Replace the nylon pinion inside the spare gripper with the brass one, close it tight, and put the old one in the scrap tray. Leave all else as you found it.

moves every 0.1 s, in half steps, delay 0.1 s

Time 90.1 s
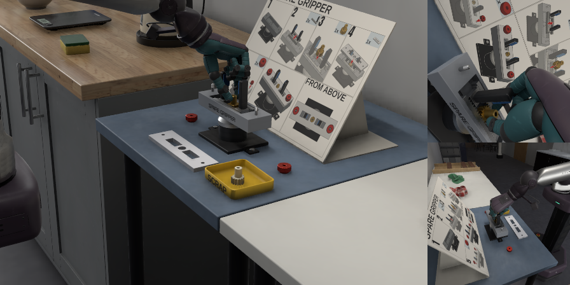C523 R510616599529591472573498569003t515533625i516557625m507544567r490542560l478541554e395545570

Rt500504499i500496499
Rt500501500i500499500
Rt500499500i500501500
Rt500497500i500503500
Rt500495500i500505500
Rt500484500i499518500m500500502r500499503l500499502
Rt500474500i499527500m500501504r500499504l501498503
Rt500479500i499524500r500499504
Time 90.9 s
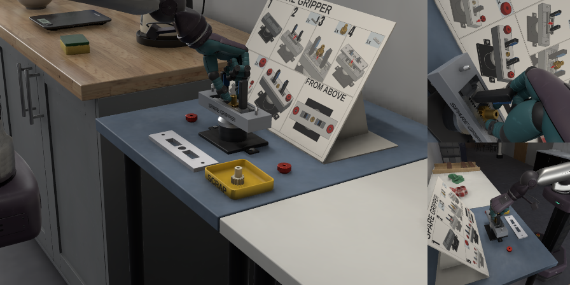C523 R510616599529591472573498569013t515526625i516565626m507544567r490542560l478541554e395545571

Rm499499505r500499503l501499503
Rr500500502l500500502
Rm500499503r500500502
Rl500500501
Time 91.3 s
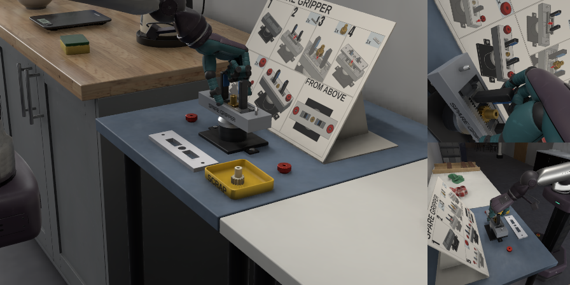C523 R510616599529591472573498569045t515506625i515588626m506543573r490540565l479539558e395545571

R498496496
R498486496
R498474496
R496452495
R486436489498502501500
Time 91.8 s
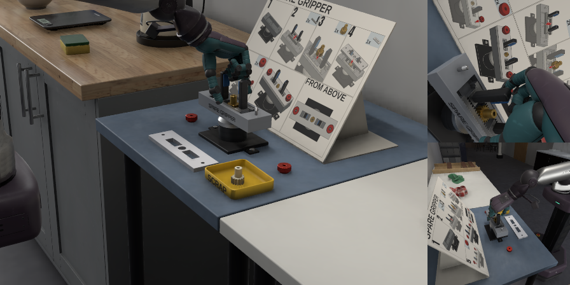C523 R510615599529591472573498569046t515505625i515588626m507543574r490541566l479539559e394545570

R462428472498506501500e455478475
R432434455498510501500e426478467
R407462441501514502500e401488461
R396498432501518502500e392508465
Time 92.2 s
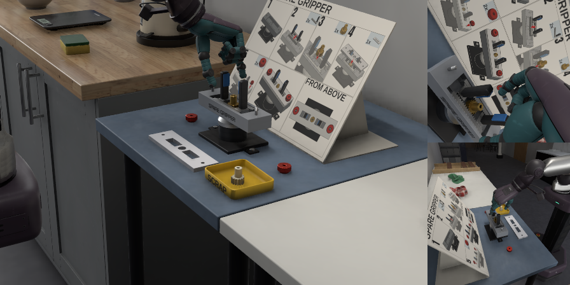C523 R505605596528591471574499567046t515505625i515588626m507543574r490541566l479539559e388541567

R400542435499518503500e399530475
R413576444498518501500e414546488
R437602457496518502500e440558505
R460612473498516501500e464562517
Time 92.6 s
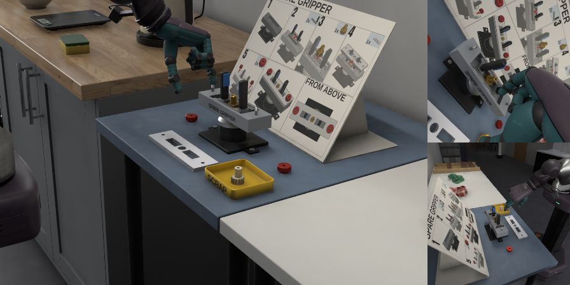C523 R489608587524592468580499560046t515505625i515588626m507543574r490541566l479539559e372544562

R481606483498512501500e487558524
R491592491498510501500e499548525
R497568495e503536521
R498546496
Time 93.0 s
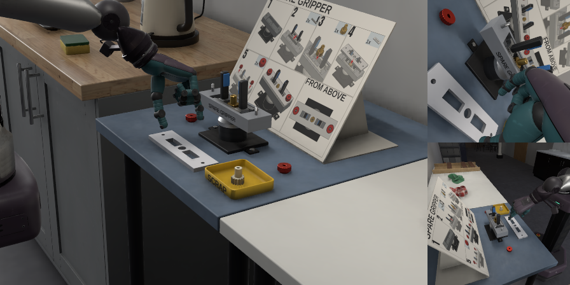C523 R484625583522591466584500553046t515505625i515588626m507543574r490541566l479539559e368553565

R499526498
hold
hold
hold
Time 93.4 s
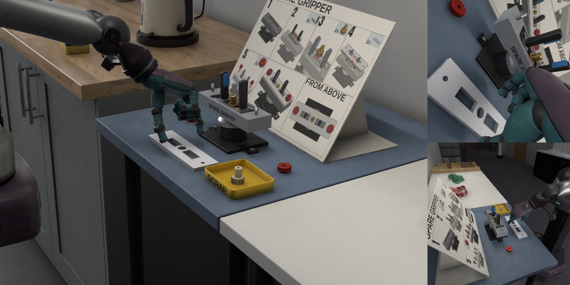C523 R484631583521591465585501552046t515505625i515588626m507543574r490541566l479539559e369556567

R500498496
hold
R501504497
R499512498502502499500
R499524498
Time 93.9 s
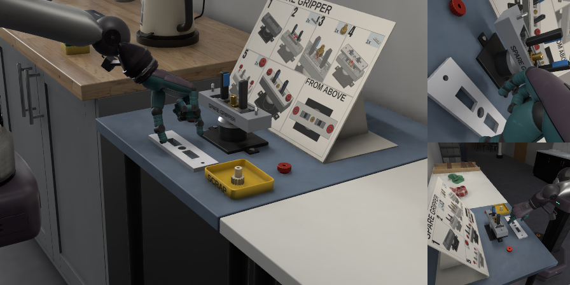C523 R484631583521591465585501552046t515505625i515588626m507543574r490541566l479539559e369556567

R499530498
R501530497
R501526497
R499518498
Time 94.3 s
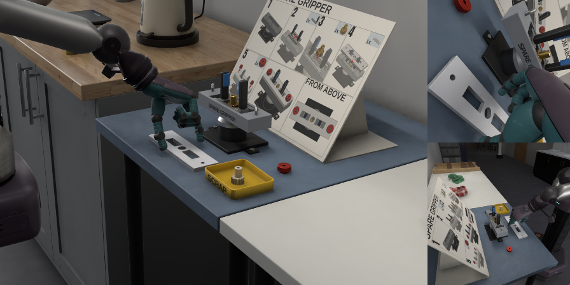C523 R484636583521591465586500551046t515505625i515588626m507543574r490541566l479539559e369558568

R499510498
hold
hold
hold
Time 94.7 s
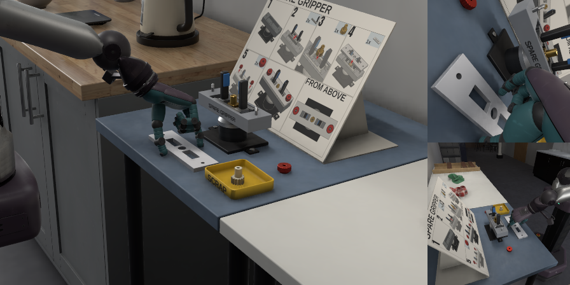C523 R484638583521591465586500551046t515505625i515588626m507543574r490541566l479539559e370559569

Rt500503500i500497500
hold
Ri500497500
Rt500503500i500497500
Ri500497500
Ri500497500
Rt500503500i500496500
hold
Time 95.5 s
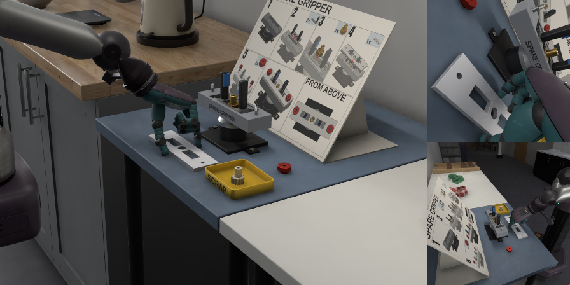C523 R484638583521591465586500552039t515509625i515582626m507543574r490541566l479539559e370559569

Rt500503500i500496500
Rt500503500i500495500
Ri500499500
Rt501500500i501499500
Rt501505499i501495499m500500499r500500499l500501499
Rt501509499i501490499m500500497r500500497l501500498
Rt501511499i501488499l501500497
R499490498t501512499i501487499m500500497r500500497l501501497
R501482497t500513499i501487498m500500497r500500497l501500497
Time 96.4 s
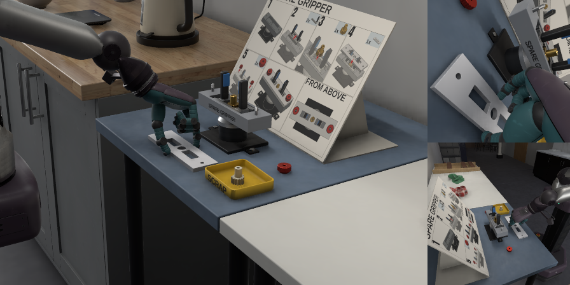C523 R484638583521591465586500552034t515512624i515579625m507544572r490541564l479539557e370559569

R501476497m500500497r500500497l500500498
R501478497m500500497r500500497l500500498
R499484498
R499490498i501489499m500500497r500501497l500501498
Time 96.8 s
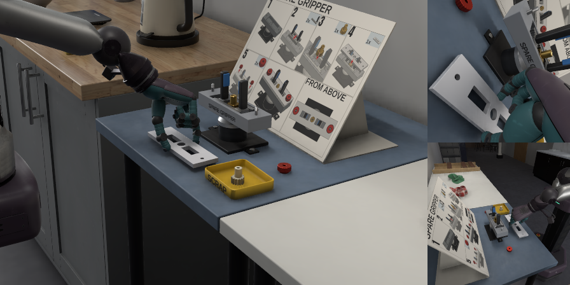C523 R484636583521591465586500552034t515512624i515578625m507544568r490541560l479539554e369558568

hold
hold
Rt501513499m500501498r499501498l500501499
hold
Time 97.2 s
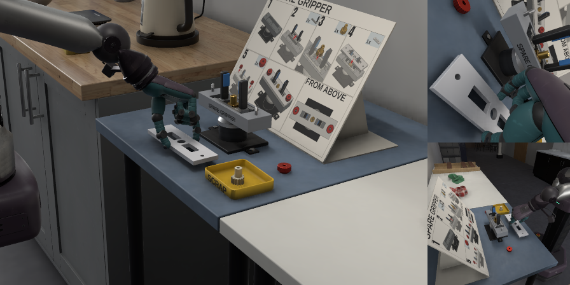C523 R484635583521591465586500552034t515513624i515579626m507544565r490542557l479540552e369558568

R499490498
R499478498
R502452499e495482489
R504420500e494470483
R514394506
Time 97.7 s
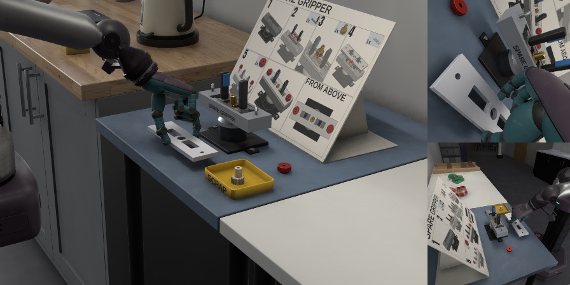C523 R484632583521591465586500552034t515513625i515579626m507545564r490542556l478541551e368557567

R529376515
R548374526501498502500
R567378537e562466512
R583394547e581472521
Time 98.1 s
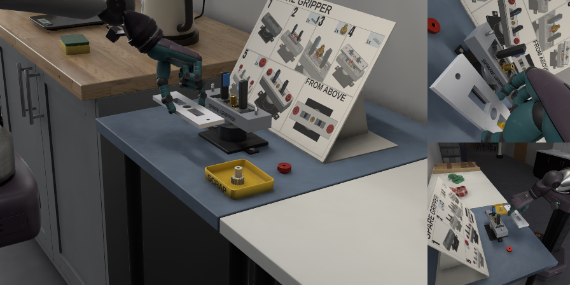C523 R487614586521592466586500552034t515513625i515579626m507545564r490542556l478541551e370551566

R592412553500498500500
R592442553
R583472549
R564498536
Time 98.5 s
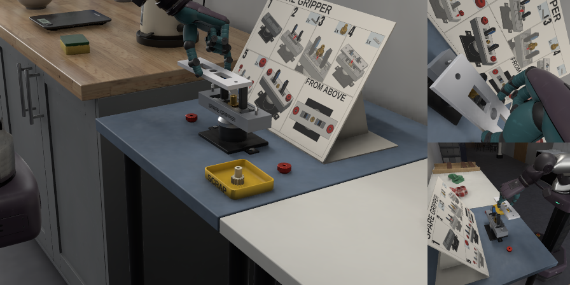C523 R501599594521592466585501553034t515513625i515579626m507545564r490542556l478541551e384548570

R539514521502498499500
R520518508
hold
hold
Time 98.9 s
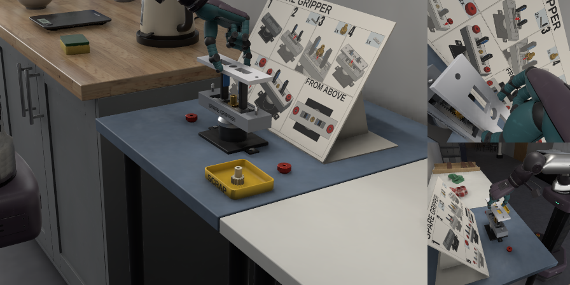C523 R510600599521592466585501553034t515513625i515579626m507545564r490542556l478541551e393551573

hold
hold
R499500498
R499500498499498503500
R498502496
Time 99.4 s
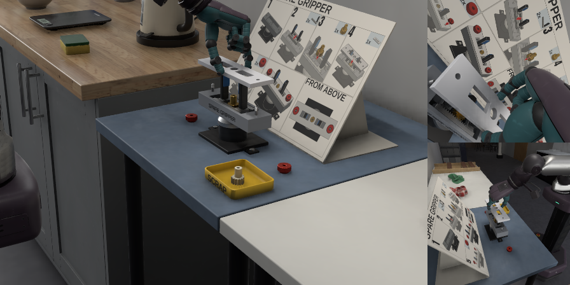C523 R510601599521592466585500553034t515513625i515579626m507545564r490542556l478541551e393551573

R500504496
R498508496
R499512498
R499516498
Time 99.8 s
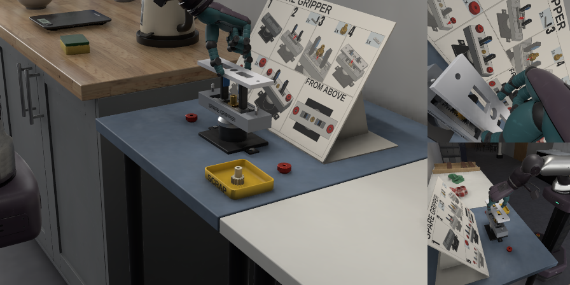C523 R510602599520592466584501554034t515513625i515579626m507545564r490542556l478541551e394551573

R499520498
R500524496500502500500e500508504
R500528496500504500500e498512505
R500530496
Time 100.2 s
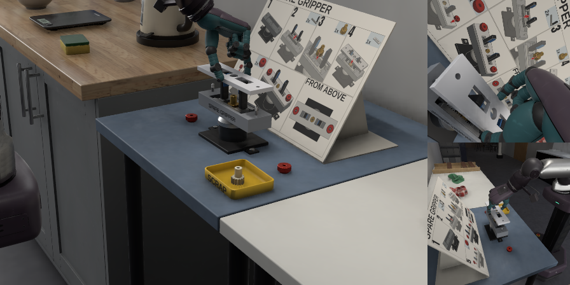C523 R510605599520592466584502554034t515513625i515579626m507545564r490542556l478541551e393552574

R499530498
R499524498502502499500t499512498i501487498m500500499r500501499l500501499
R499518498
hold
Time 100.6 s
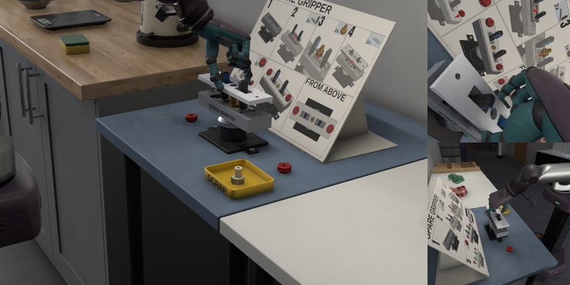C523 R510610599520592466585502553034t515513625i515579626m507545563r490542556l478541551e394554575

hold
hold
Rt501513499
hold
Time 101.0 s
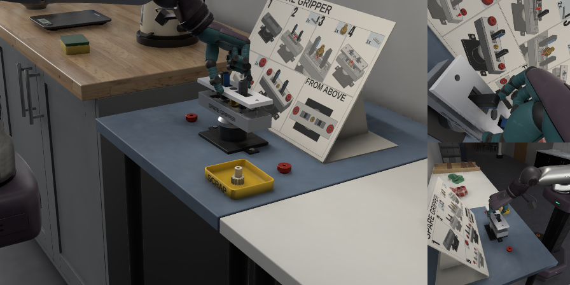C523 R510612599520592466585501552034t514512624i515578625m507545563r490543556l478542551e393555575

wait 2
R501498497501502497500
R501502497
R498506496
R498508496
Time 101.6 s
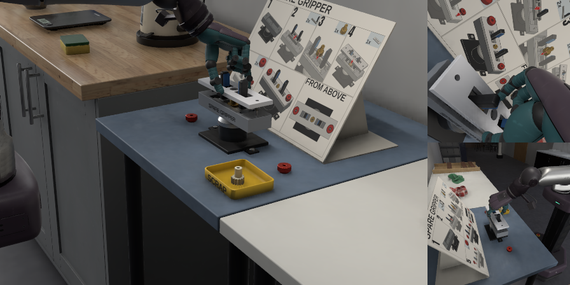C523 R510612599520592466586500552034t514512624i515578625m507545563r490543556l478542551e393555575

R498510496
R499510498
R499512498
R499512498
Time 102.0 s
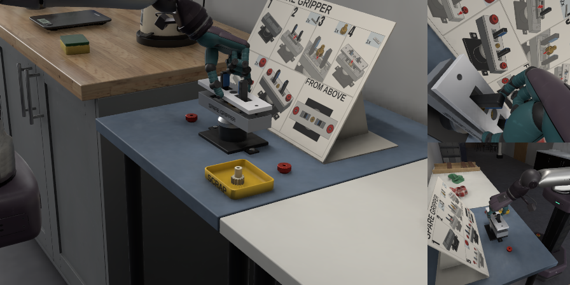C523 R510614599521592466586500551034t514512624i515578625m507545563r490543556l478542551e393556576

R500512496
R500512496
R500512496
R499508498t502513499i501488499
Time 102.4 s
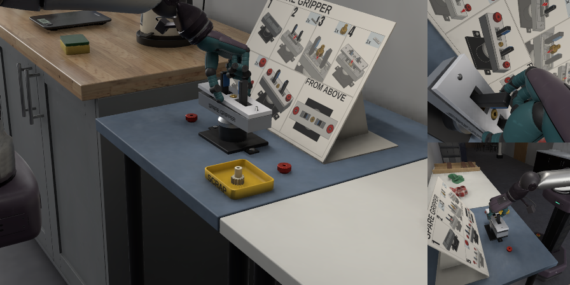C523 R510616599521592466586500551034t514512624i515578625m507545563r490543556l478542551e393557576

hold
R499498498
hold
hold
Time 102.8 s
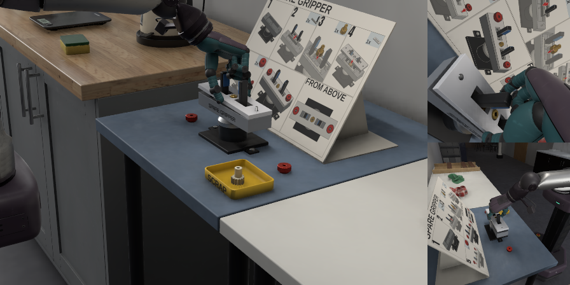C523 R510616599521592466586500551034t514512624i515578626m507545563r490543556l478542551e393558576

hold
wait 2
Rt501506500i501494500
R501496497t499500500i500499500
Rt500498500i500502500
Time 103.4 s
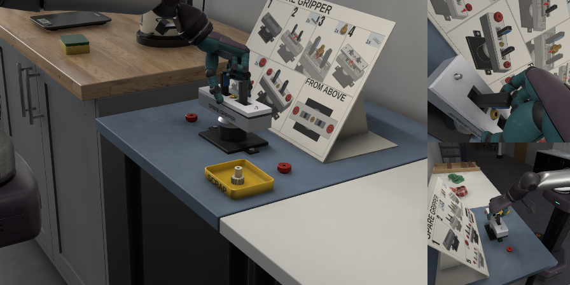C523 R510616599521592466586500551035t515512624i515579626m507545563r490543556l478542551e393558576

Rt500496500i500504500
Rt500492500i500510500m500499503r500499502l500499501
R498498496t500495500i500508500m500499506r500498506l501497503
Rr500499504l500498504
